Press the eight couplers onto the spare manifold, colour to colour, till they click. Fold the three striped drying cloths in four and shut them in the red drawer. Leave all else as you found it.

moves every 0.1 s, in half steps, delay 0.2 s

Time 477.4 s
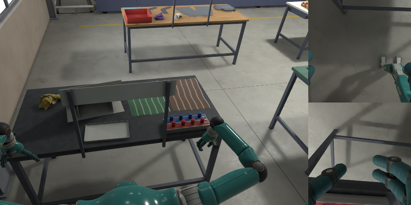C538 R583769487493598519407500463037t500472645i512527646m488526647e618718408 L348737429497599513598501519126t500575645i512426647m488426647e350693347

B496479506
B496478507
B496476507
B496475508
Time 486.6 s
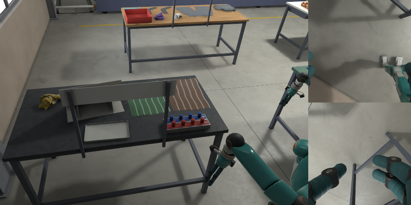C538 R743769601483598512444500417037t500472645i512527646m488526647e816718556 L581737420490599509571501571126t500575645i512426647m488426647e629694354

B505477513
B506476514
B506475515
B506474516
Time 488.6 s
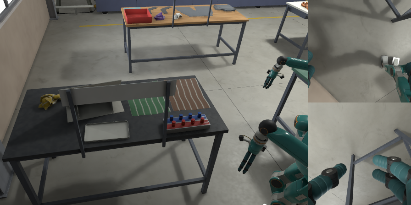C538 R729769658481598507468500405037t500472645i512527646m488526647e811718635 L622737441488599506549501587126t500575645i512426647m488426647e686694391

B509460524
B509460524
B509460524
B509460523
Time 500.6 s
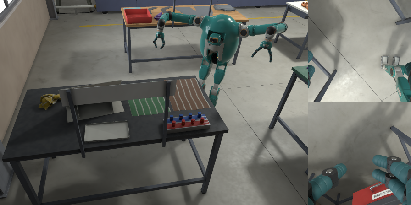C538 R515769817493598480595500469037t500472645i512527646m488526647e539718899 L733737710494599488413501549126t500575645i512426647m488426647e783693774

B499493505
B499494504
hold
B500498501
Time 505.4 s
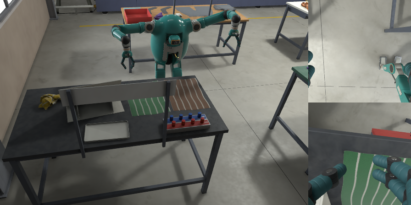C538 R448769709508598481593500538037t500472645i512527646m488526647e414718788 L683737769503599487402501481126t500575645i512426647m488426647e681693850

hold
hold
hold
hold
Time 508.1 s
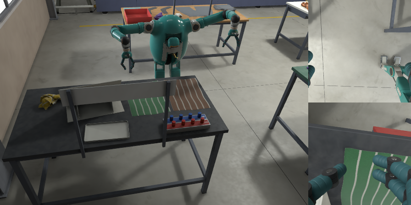C538 R448769708508598481592500538037t500472645i512527646m488526647e413718787 L683737769503599487402501480126t500575645i512426647m488426647e680693850

hold
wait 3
L500504500
L502510498500502502500
L504520499499506504500e509526498
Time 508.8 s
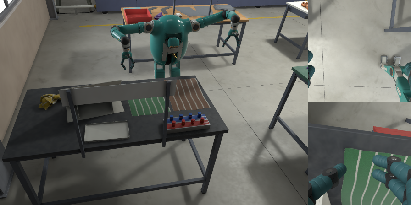C538 R448769708508598481592500538037t500472645i512527646m488526647e413718787 L683737769504599487402501480126t500575645i512426647m488426647e680694850

L505532497501510506500e515542495
L504544493500514508500e517550487
L495552483498518510500e517560487
L486566477500522512500e517568475
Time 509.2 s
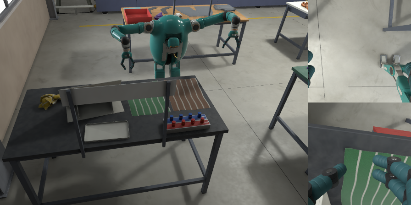C538 R448769708508598481592500538037t500472645i512527646m488526647e413718787 L683742769499599487401497486126t500575645i512426647m488426647e683701849

L474572468502528513500e512578460
L458576457500534510500
L439572445498540510500
L419576437500546508500
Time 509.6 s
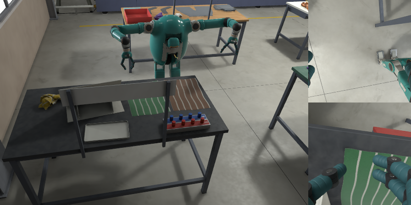C538 R448769708508598481592500538037t500472645i512527646m488526647e413717787 L679757763488599489401489504126t500575645i512426647m488426647e686717841

L402566430499550506500
L386558428499556504500
L376546428498560500500e460546392
L368534433497560495500e452528393
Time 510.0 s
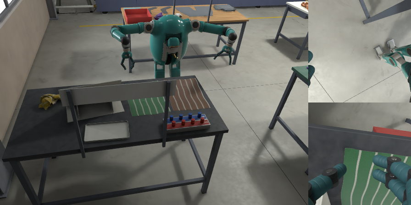C538 R448769708508598481592500538037t500472645i512527646m488526647e413718787 L660772749480598495409483539126t500575645i512426647m488426647e681734821

L365522439495560493500e446520393
L370514448494560491500e438512400
L378506457494556489500e436504410
L389496466492552488500e438492420
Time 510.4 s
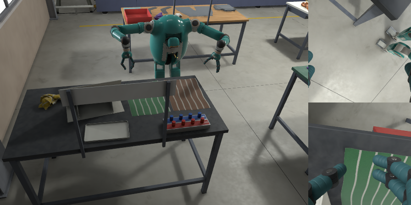C538 R448769708507598481592500538037t500472645i512527646m488526647e413718787 L631779735483599502436487576126t500575645i512426647m488426647e669739797

L401500476494546487500e442492433
L418496482494538487500e448488445
L437494488494530489500
L454498493495522493500
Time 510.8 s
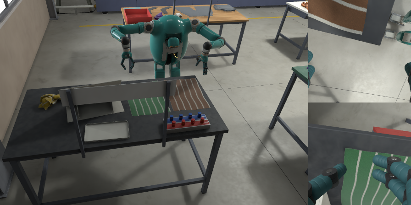C538 R448769708508598481592500538037t500472645i512527646m488526647e413718787 L608779728495600502467496594126t500575645i512426647m488426647e656737782

L472496497496512497500
hold
L498500500500502500500
hold
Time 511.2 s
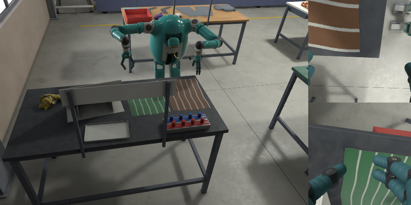C538 R448769708508598481592500538037t500472645i512527646m488526647e413718787 L599778727500600500481500598126t500575645i512426647m488426647e652736778

hold
R512502500500508500500t500497500i500503500m500503500
R528502502502516498500t500493500i500506500m500507500
R546504503504526499500t500494500
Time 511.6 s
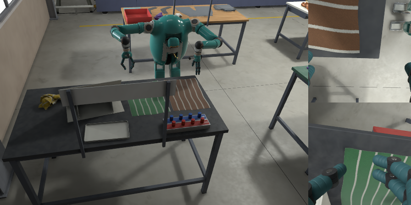C538 R448769708507598481593500538037t500472645i512527646m488526647e413718787 L599778727500600500481500598126t500575645i512426647m488426647e652736778

R556506505504532499500i500504500
R560506504504536499500
R562506504505536497500
R562506504505536497500
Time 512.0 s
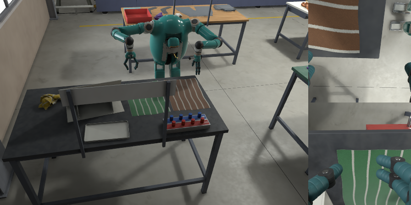C538 R459770709505598482598498518049t500466645i512532646m488532647e416723780 L600778727500600500481500598126t500575645i512426647m488426647e652736778

R562506504505536497500
R562506504504536499500
R562506504504536499500
R560506504503536496500
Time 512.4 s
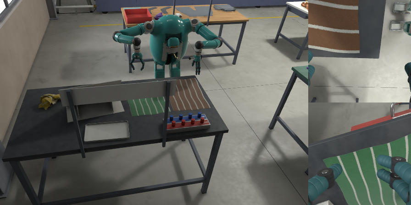C538 R472771710502599484600496491049t500466645i512532646m488533647e422728772 L599778727500600500481500598126t500575645i512426647m488426647e652736778

R560508504505536497500
R560508504505536497500
R562506504505536497500e538500463
R562506504504536499500e538488463
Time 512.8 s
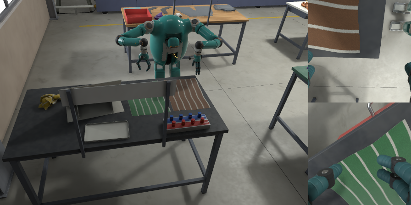C538 R486773711500599487593496464049t500466645i512532646m488533647e431734763 L599778727500600500481500598126t500575645i512426647m488426647e652736778

R562504504504536499500e540486465
R562508504505536497500e541492467
R562506504505536497500e541488467
R562508504505536497500e543496468
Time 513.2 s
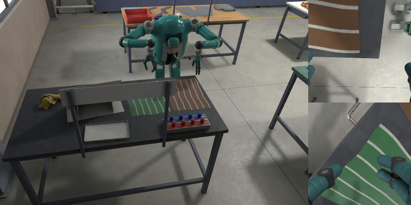C538 R499774712498600491580496440049t500466645i512532646m488533647e440731755 L600778727500600500481500598126t500575645i512426647m488426647e652735778

R562504504503536496500e547504470
R562504504503536496500e546496474
R560506504505534497500e546490474
R560506504505534497500
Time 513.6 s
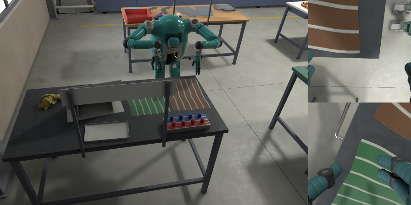C538 R513775712498600494561496421049t500466645i512532646m488533647e450730748 L599778727500600500481500598126t500575645i512426647m488426647e652736778

R560508504505536497500
R560506504504536499500
R560506506504534499500
R548506503502528498500
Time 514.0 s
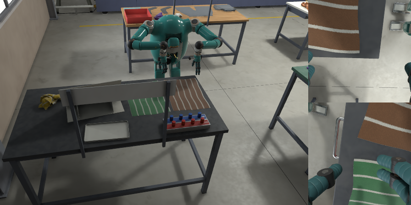C538 R526777713499600498538499407049t500466645i512532646m488533647e461731743 L599778727500600500481500598126t500575645i512426647m488426647e652736778

R534502503500520498500
R518502502500512498500 L500500500
hold
hold
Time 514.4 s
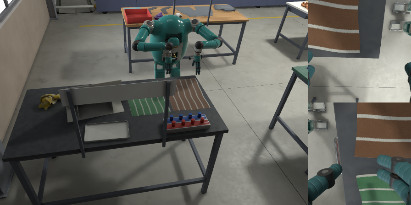C538 R536778714499600500520500402049t500466645i512532646m488533647e468733742 L600778727500600500481500598126t500575645i512426647m488426647e652736778

hold
E500492
E500468
E500436
E500409
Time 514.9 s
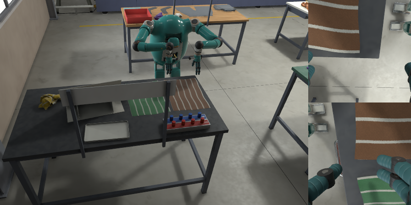C538 R536778714500600500519500402049t500466645i512532646m488533647e468733742 L600778727500600500481500598126t500575645i512426647m488426647e652736778

E500397
E500406
E500434
hold
